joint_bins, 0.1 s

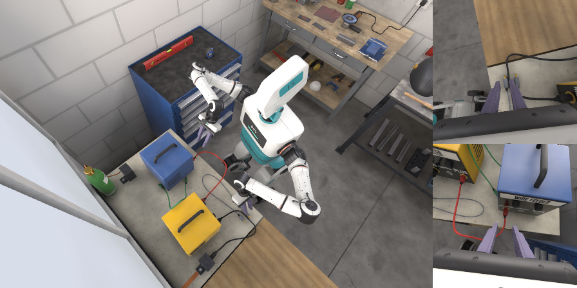R joints 115 41 -84 125 -84 89 -111, 410 -109 168, 39 11 -91, 27 -96 0, 39. L joints 124 54 -116 122 -80 103 -18, 359 321 74, -6 37 -93, 98 18 1, 25. Torso joints 244. Base. Camera 695 472 1314, -27 -41 -87, -87 49 4

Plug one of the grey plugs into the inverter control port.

128 128 128 128 128 128 128 79 124 121 129 127 128 125 133 50 128 128 128 128
